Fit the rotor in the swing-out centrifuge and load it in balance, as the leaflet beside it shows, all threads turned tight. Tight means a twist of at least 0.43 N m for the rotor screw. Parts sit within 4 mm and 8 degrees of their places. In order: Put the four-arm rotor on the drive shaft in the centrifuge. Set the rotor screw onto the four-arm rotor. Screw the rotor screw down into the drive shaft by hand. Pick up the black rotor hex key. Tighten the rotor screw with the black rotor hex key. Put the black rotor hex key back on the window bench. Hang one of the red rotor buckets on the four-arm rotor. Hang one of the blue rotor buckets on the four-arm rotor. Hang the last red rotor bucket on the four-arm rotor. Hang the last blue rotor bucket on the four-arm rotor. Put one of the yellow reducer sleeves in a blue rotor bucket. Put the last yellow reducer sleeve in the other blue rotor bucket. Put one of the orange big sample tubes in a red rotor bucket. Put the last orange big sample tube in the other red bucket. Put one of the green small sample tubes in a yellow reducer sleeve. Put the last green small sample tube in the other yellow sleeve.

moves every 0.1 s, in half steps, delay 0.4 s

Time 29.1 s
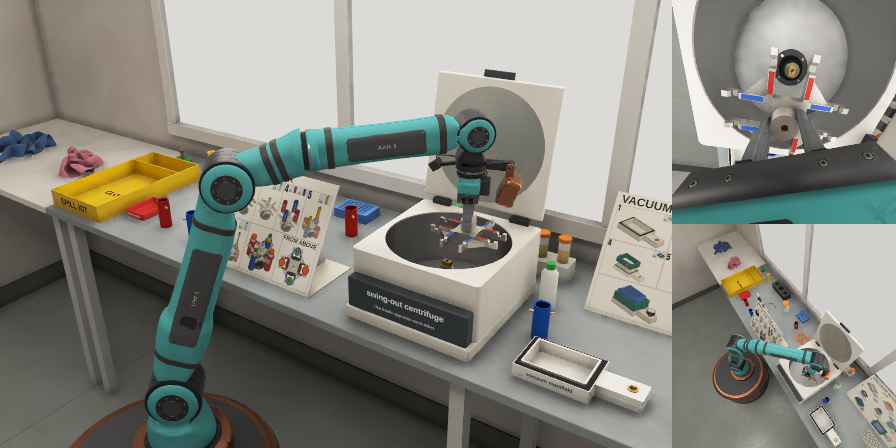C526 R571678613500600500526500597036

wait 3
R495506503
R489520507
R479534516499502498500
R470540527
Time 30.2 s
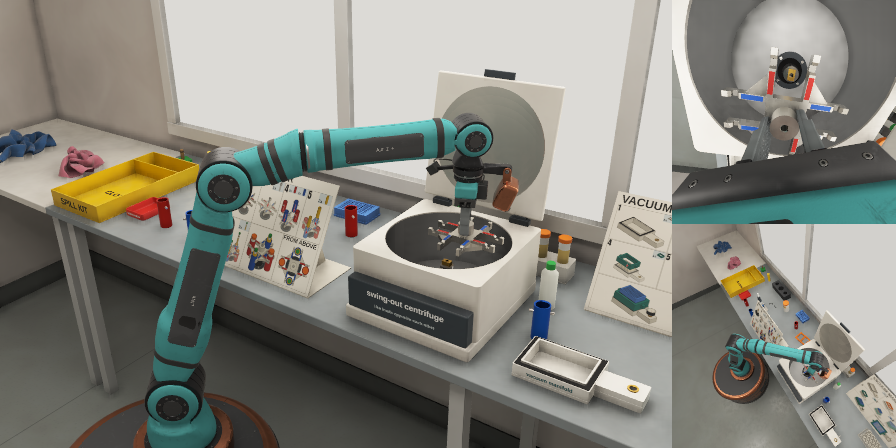C526 R569683615500600500526500596036

R471550524
R483544515
R491536507
R494528502
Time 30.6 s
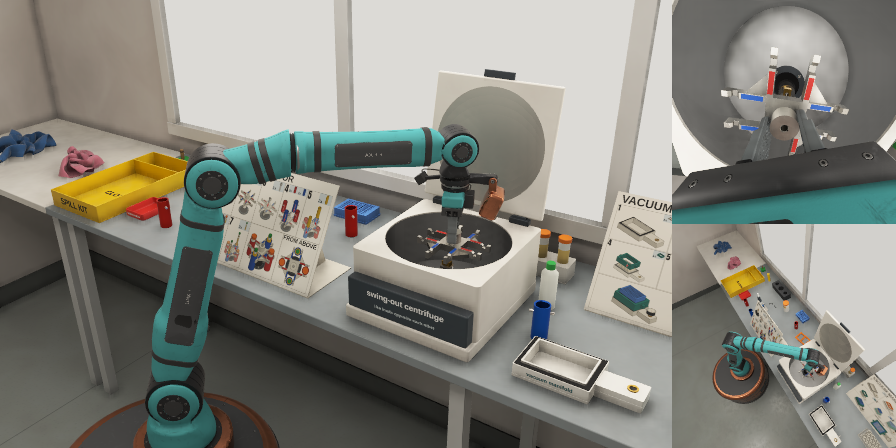C526 R563692621500600500526500596036

R496520501
R496516499
R498514501
R498512501
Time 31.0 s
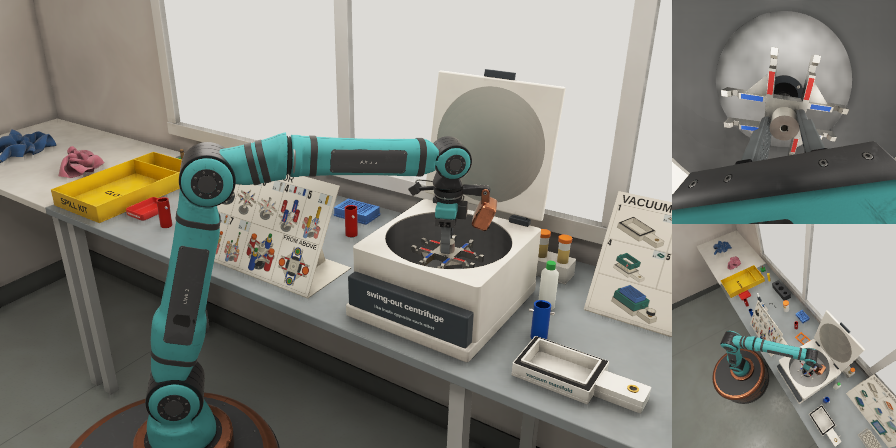C526 R561699623500600500526500596036

R496510501
hold
hold
hold
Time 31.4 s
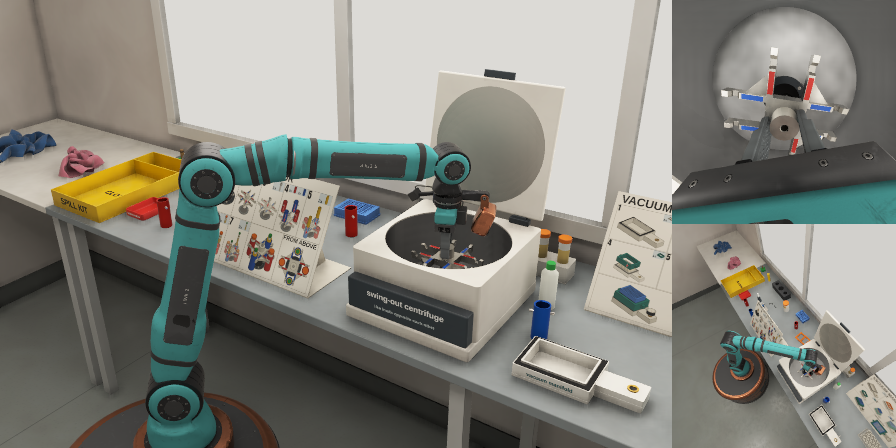C526 R561702623501600500527500596036

R496498501500500500513
hold
hold
hold
R498494501
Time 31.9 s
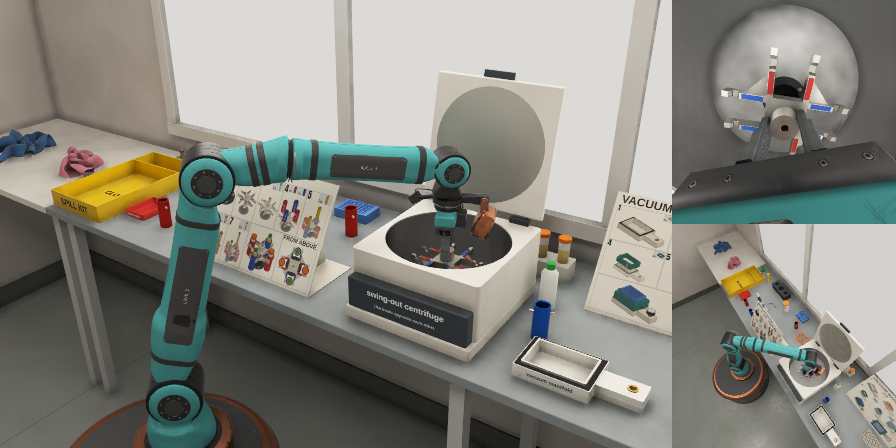C526 R561703623501600500526500596036

R498476501
R496454501
R493434506499500496500
R488420516497500490500
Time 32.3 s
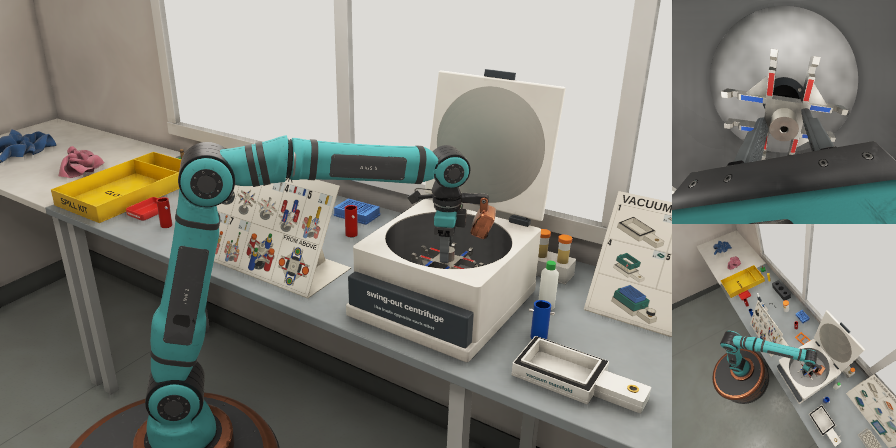C526 R561703623501600500526500596049

R475416538495500483500
R462414565494502477500
R446422596492504471500
R436430620491508467500
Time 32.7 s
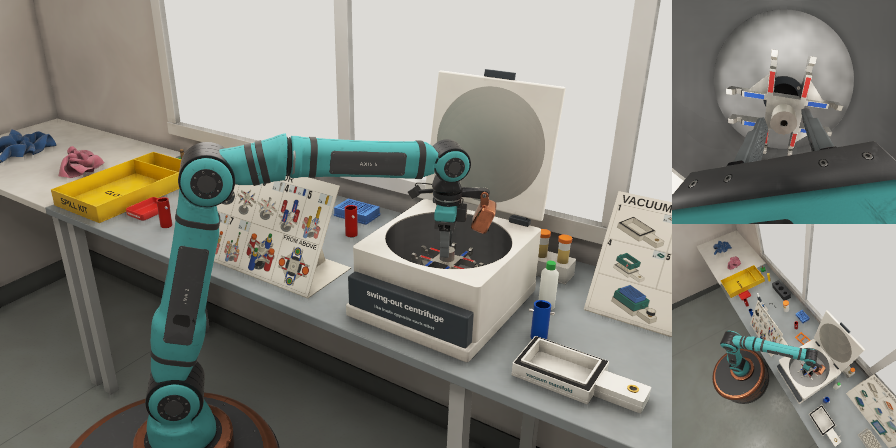C526 R561697624501600500527500596049

R430442634490512463500
R428450644489516462500
R432462650488522462500
R434470654487526462500
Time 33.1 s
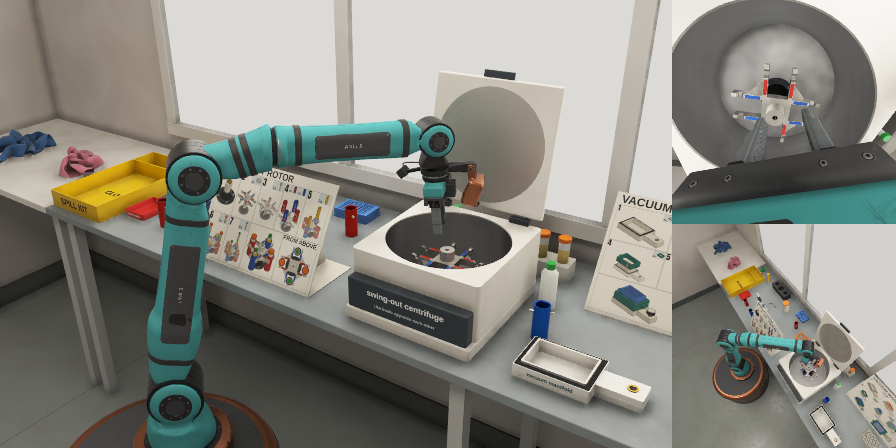C526 R556686632512599496527500596049

R441480657483528461500
R450488660482532462500
R463498661480536461500
R477506660478540462500
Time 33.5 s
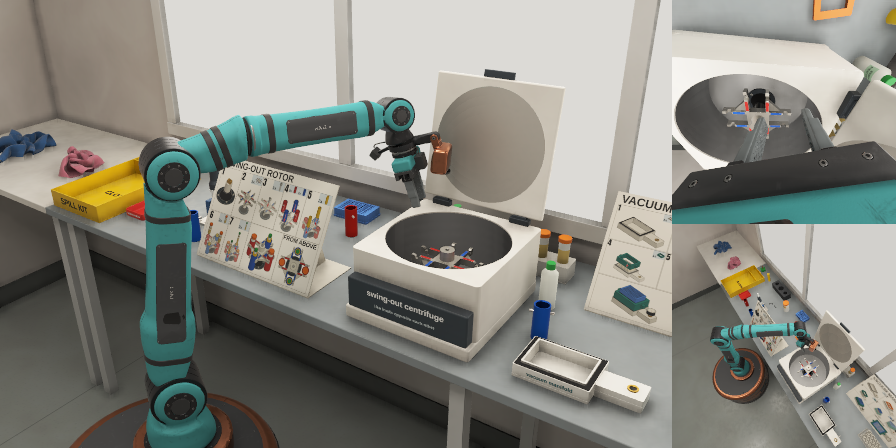C526 R546678653530595488535501594049

R498518647478542466500
R519530631480542473500
R546542605487542482500
R569550583492540491500
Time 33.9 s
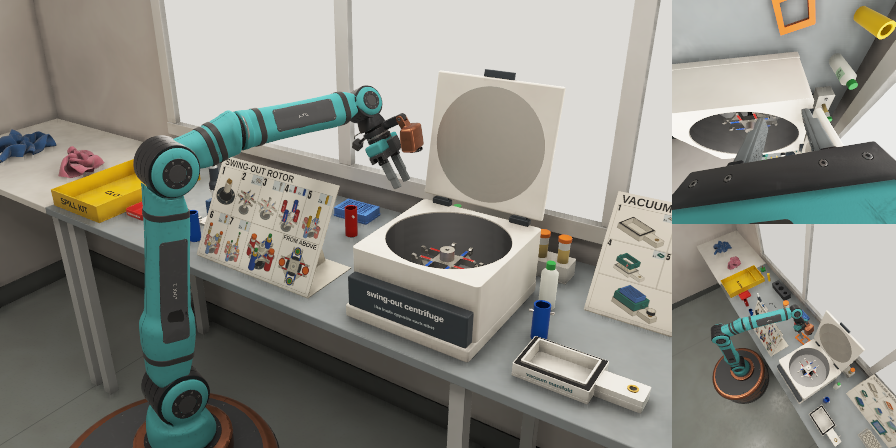C526 R538676681547583470553501585049

R596558552496538496500
R614562528499534499500
R617560505500526500500
R610552489500518500500
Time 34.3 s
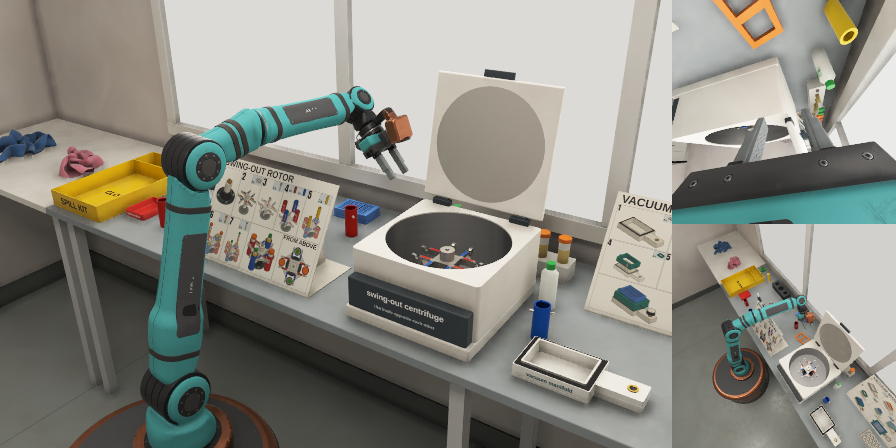C526 R541681701549573452570500571049

R588538484500510500500
R566528482
R539516488
R520506492
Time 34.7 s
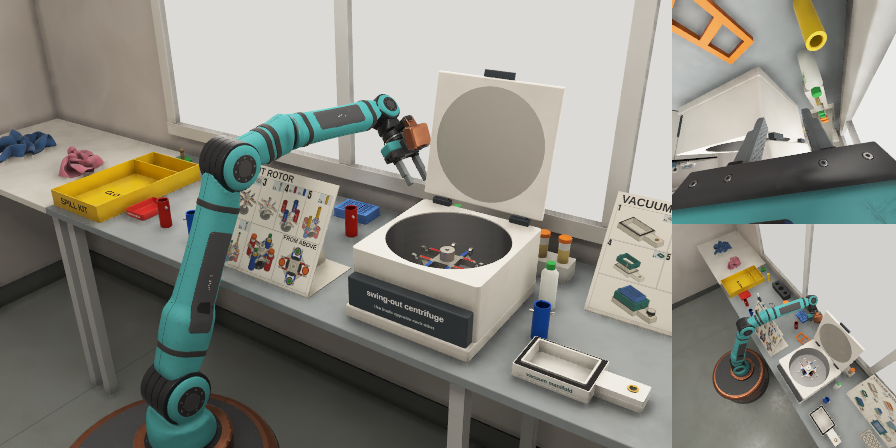C526 R556689706541572444581500559049

hold
hold
hold
hold
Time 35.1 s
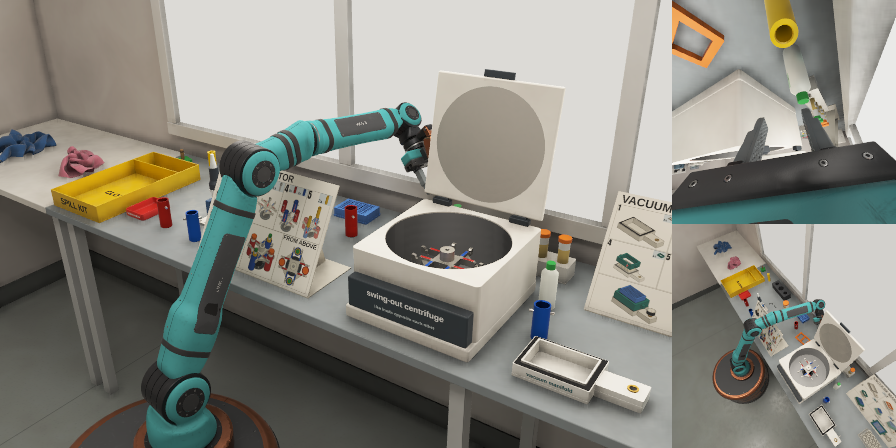C526 R568695704538572442584500555049

hold
R498498499
R499498497
hold
hold
R498498499
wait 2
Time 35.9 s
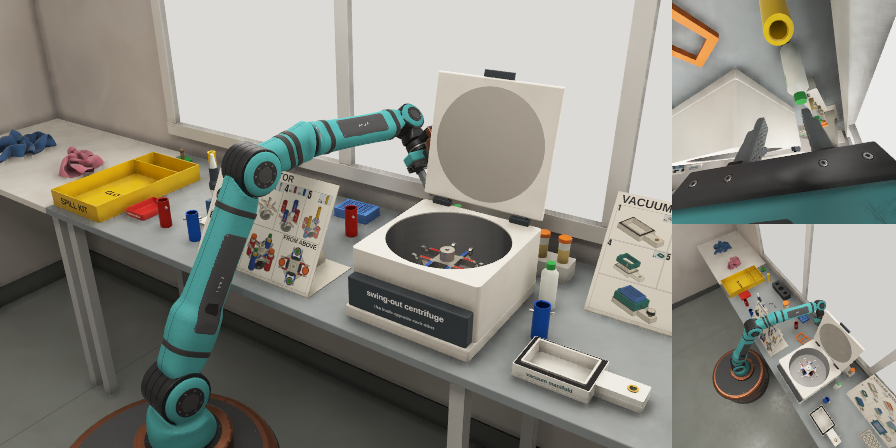C526 R569695704538572442584500555049

R499498497
R501498496 B501502500
R504498491 B501504500
R504496486 B502507500
R506496480 B502509500
R509496475 B503510500
R511498472 B503511500
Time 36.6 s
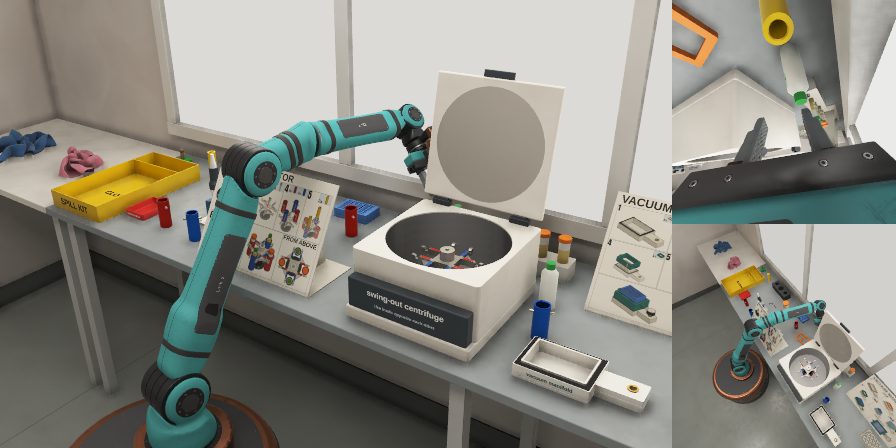C526 R569695704538572442584500555049

R515498467 B504513499
R516496465 B504515499
R517496463 B505515500
R516496460 B505515500
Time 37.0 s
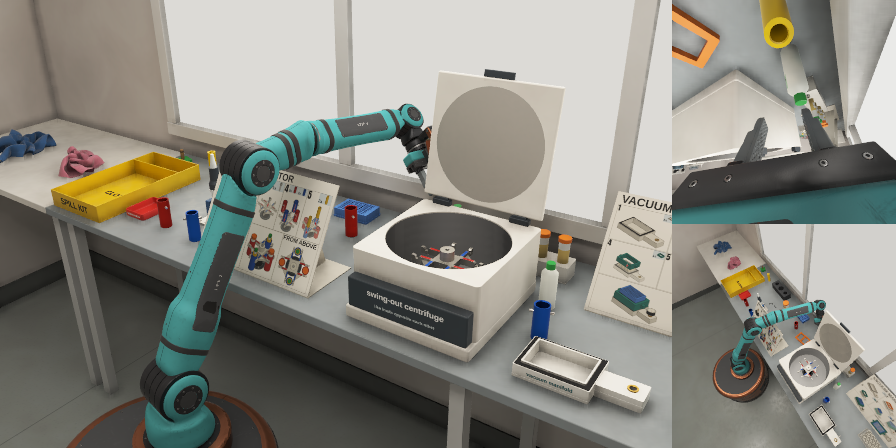C526 R569695704538572442583500555049

R517498459 B504515500
R517496459 B504515500
R516496460 B504515500
R516496465 B504514500
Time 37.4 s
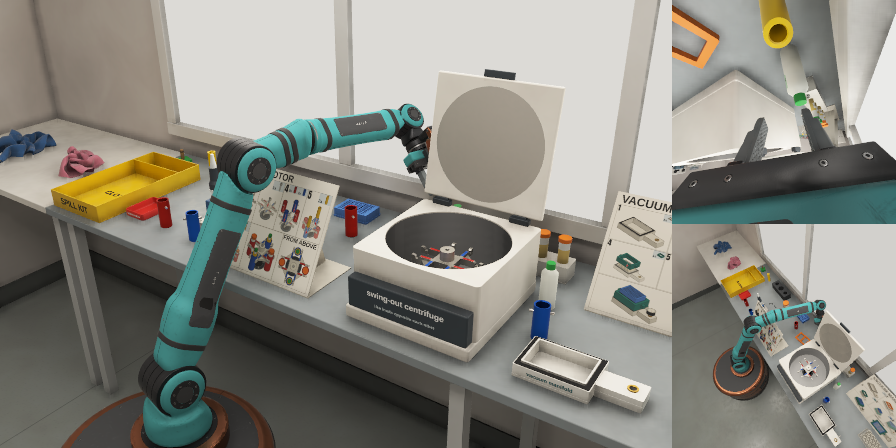C526 R569695705538572442584500555049

R515498467 B504513500
R514496468 B504511500
R511498472 B503509499
R510498478 B502507499
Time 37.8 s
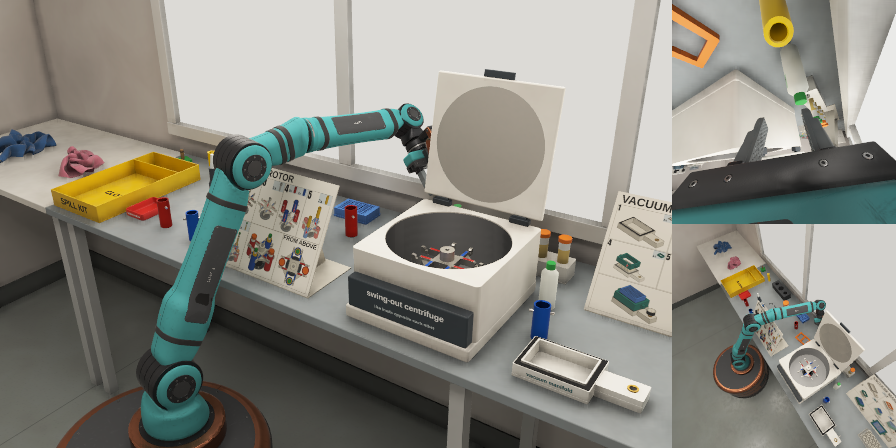C526 R569695704538572442584500555049

R506498483 B501505500
R502498489 B501503500
R500498493
hold
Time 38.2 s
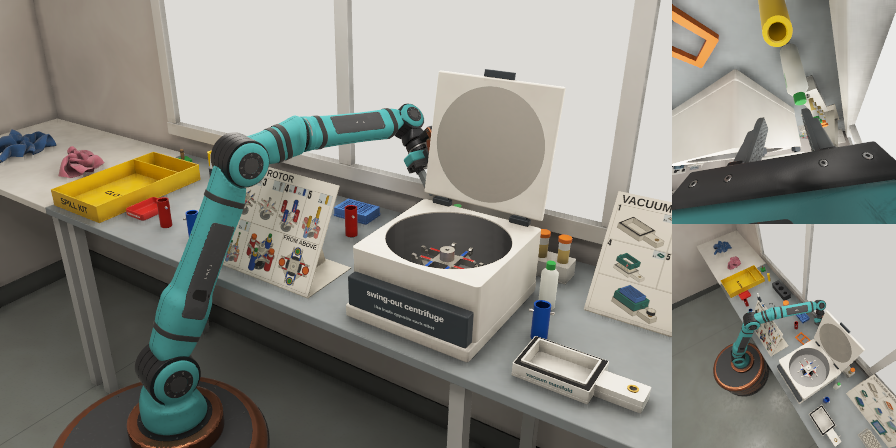C526 R569695704538572442584500555049

hold
R498496499
hold
hold
